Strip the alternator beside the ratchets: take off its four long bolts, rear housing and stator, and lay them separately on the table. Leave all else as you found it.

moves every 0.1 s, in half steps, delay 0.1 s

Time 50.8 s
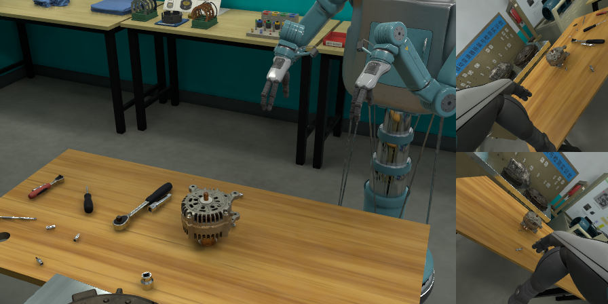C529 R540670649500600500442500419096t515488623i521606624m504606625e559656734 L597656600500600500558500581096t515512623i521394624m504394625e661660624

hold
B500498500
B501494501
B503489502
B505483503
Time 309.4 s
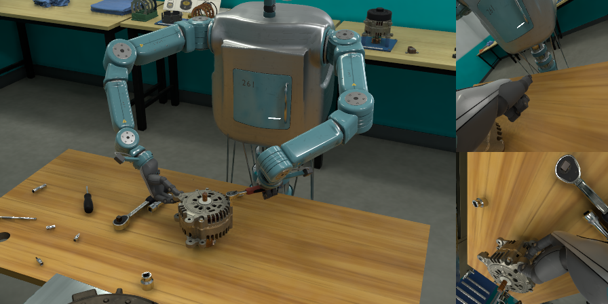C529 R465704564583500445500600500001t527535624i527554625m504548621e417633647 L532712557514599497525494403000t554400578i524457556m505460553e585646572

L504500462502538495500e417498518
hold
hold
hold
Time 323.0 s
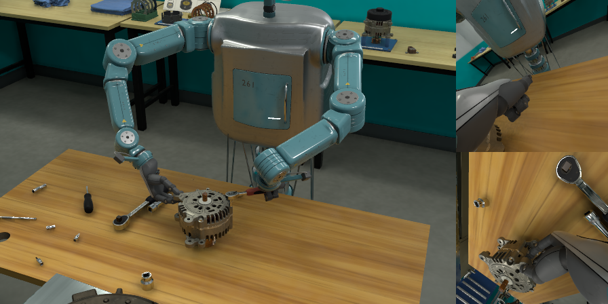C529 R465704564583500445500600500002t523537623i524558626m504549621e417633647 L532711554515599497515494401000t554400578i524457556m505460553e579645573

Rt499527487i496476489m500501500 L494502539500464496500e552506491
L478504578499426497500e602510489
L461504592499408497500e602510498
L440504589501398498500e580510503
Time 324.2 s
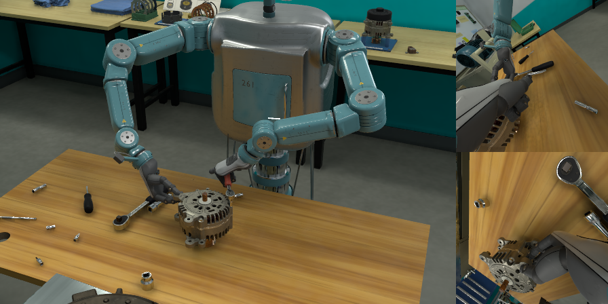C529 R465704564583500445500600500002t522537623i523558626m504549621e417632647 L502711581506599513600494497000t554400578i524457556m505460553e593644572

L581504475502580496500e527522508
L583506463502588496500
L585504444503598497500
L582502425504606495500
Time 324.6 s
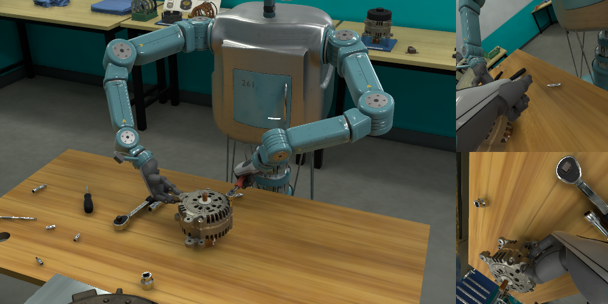C529 R465704564583500445500600500002t522537623i523559626m504549621e417633647 L519711575512599507583493445000t554400578i524457556m505460553e598647573

L566502411504608495500
L546502407504602495500e384482498
L528500414504588495500e371480508
Ri496475488m500501501 L512500440502560496500e395488514
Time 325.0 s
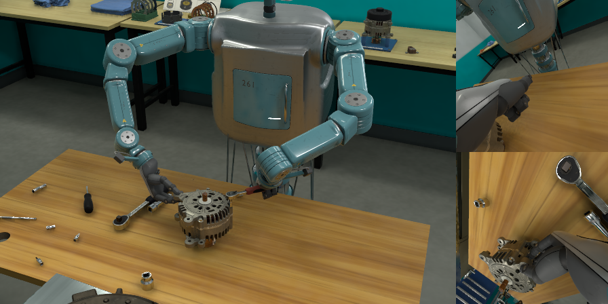C529 R465704564583500445500600500002t522537623i523558626m504549621e417633647 L532711557515599498525494403000t554400578i524457556m505460553e585646572

L501500498500506496500e484498502
L491500549500456496500
L475502581499422497500
L455500591501404498500
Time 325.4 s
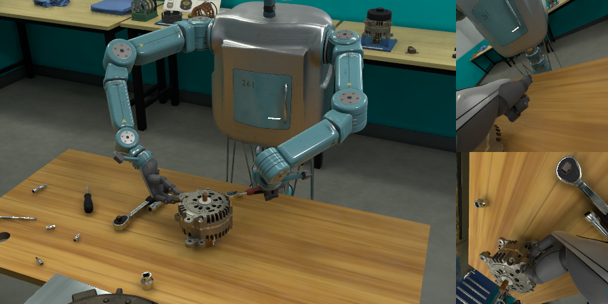C529 R465704564583500445500600500002t522537623i523558626m504549622e417633647 L531711558515599498531493405000t554400578i524457556m505460553e581645573

L436504589500396500500
L420504576500396500500
L415504556502404501500e511500500
L412506539502410501500e485490495
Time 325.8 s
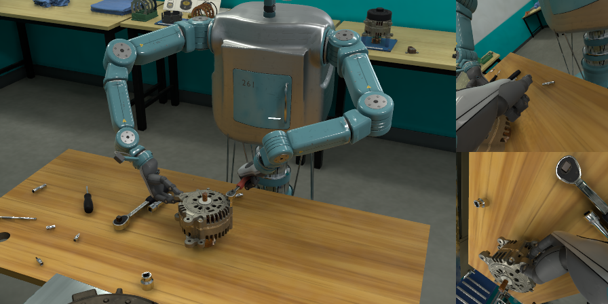C529 R465704564583500445500600500002t522537623i523558626m504549622e417633647 L517711576512599507587493451000t554400578i524457556m505460553e598648573

L418504522502420501500
L432504511502436501500
L479504502501482498500
L536504494501534498500
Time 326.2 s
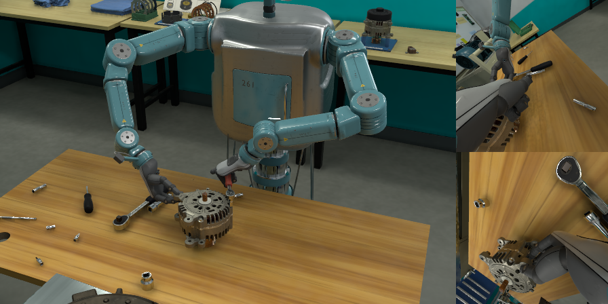C529 R465704564583500445500600500002t522537623i523558626m504549622e417633647 L502711581506599513600494500000t554400578i524457556m505460553e594646572

L571504484501568498500
L582502473503582497500
Rt500527488 L585502457503592497500
L585502437503602497500
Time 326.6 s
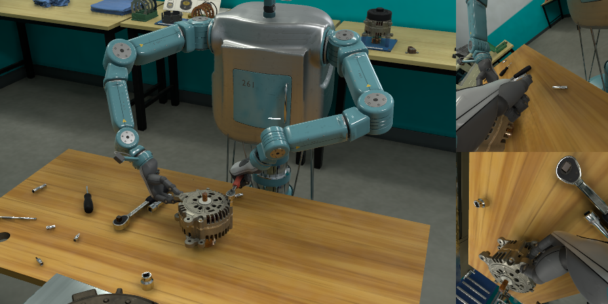C529 R465704564583500445500600500002t522537623i523558626m504549622e417633647 L516711577512599508589493455000t554400578i524457556m505460553e598647573

L575502420503606497500
L560500406504608495500e401486495
L539500408504598495500e377478501
L522500418504584495500e366484514
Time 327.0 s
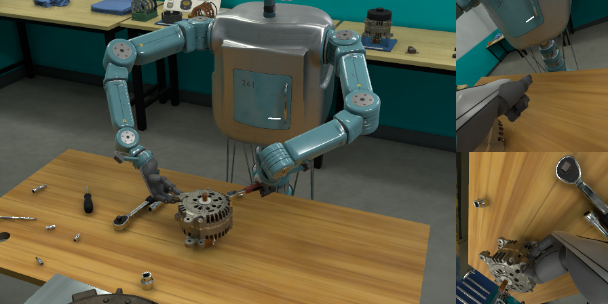C529 R465704564583500445500600500002t522537624i523558626m504549622e417633647 L531711560515599499535494407000t554400578i524457556m505460553e589646572

L508500442502558496500e389492518
L501500474502528496500e437498513
hold
hold
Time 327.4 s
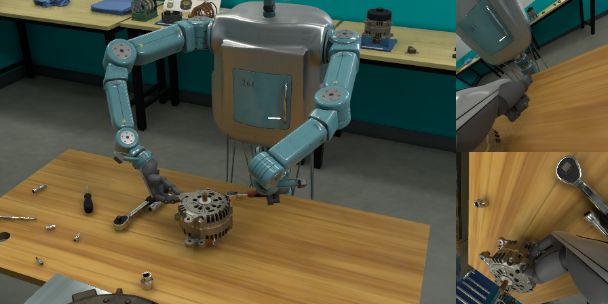C529 R465704564583500445500600500002t522537624i523558626m504549622e417633647 L532711550514599495503494400000t554400578i524457556m505460553e570644575

hold
L497500527502476496500
L492502558501446498500
L478502584501420498500
L458502593501406498500e599506494
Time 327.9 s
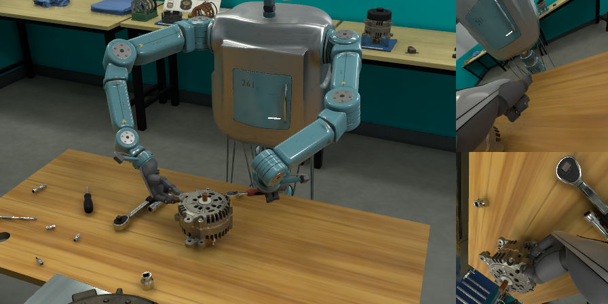C529 R465704564583500445500600500002t522537624i523558626m504549622e417633647 L532711555515599496521493402000t554400578i524457556m505460553e580645573

L439502591501398498500e577502500
L424502577503396499500e548500502
L416504559502402501500e517496501
Rt501527487i496475488m500501501 L414504540502410501500e490490498
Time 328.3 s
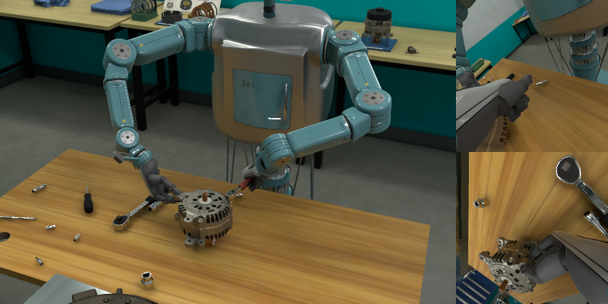C529 R465704564583500445500600500002t522537624i523558626m504549622e417633647 L520711574514599506580492440000t554400578i524457556m505460553e597645572

L419504525502420501500e469486495
L426506513502430501500
L465504504502468501500
L521504496501520498500
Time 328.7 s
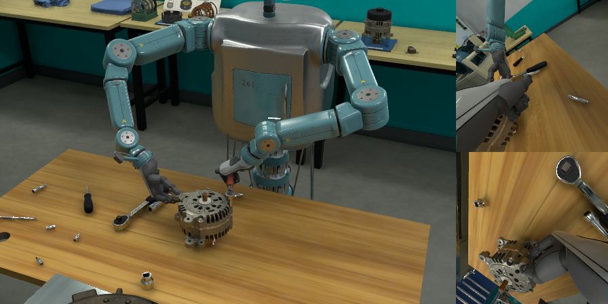C529 R465704564583500445500600500002t522536624i523557626m504550622e417633647 L503711580507599512600494495000t554400578i524457556m505460553e593643572

L565504487501560498500
L581502477503578497500e530526507
L583504461503588497500e512530508
L585504444503598497500e483518503
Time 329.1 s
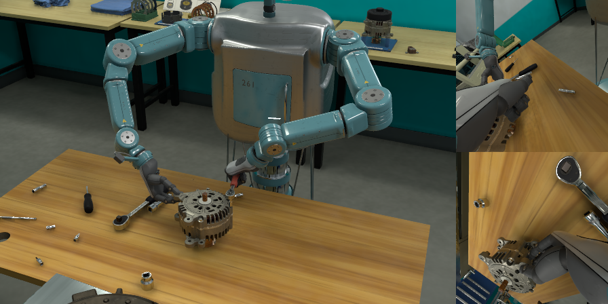C529 R465704564583500445500600500002t522536624i523557626m504550622e417633647 L512711578511599509594493466000t554400578i524457556m505460553e597644572

L580504424503606497500e451502498
L566502411506608496500e414496496
L547502405504602495500e385492501
L527504416504586495500e372492511
